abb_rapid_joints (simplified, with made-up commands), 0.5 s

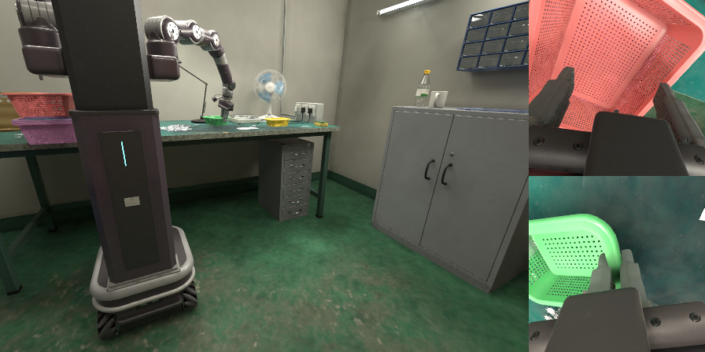R joints 50 80 -1 67 29 33 -6, 439 -550 798, 25 11 -96, -89 -36 -27, 13. L joints 11 9 21 127 1 24 -1, 328 240 1014, -1 0 -100, 19 -98 0, 94. Torso joints 769. Base. Camera -1108 -65 963, 84 -43 -32, -45 -89 2
T_ROB_R: MoveAbsJ [50.1,79.6,-0.9,66.8,28.8,32.9,-6.4], v10, fine, tool0;
T_ROB_R: g_MoveTo 12.8;
T_ROB_L: MoveAbsJ [11.3,8.5,20.7,126.7,0.5,24.5,-0.9], v10, fine, tool0;
T_ROB_L: g_MoveTo 93.8;
Set_torso [768.6];
Set_base [0.0,0.0,0.0];

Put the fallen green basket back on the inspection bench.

T_ROB_R: MoveAbsJ [50.0,80.7,-1.1,65.6,28.5,33.3,-6.4], v10, fine, tool0;
T_ROB_R: g_MoveTo 9.3;
T_ROB_L: g_MoveTo 94.0;
Set_base [-0.1,-0.2,0.0];
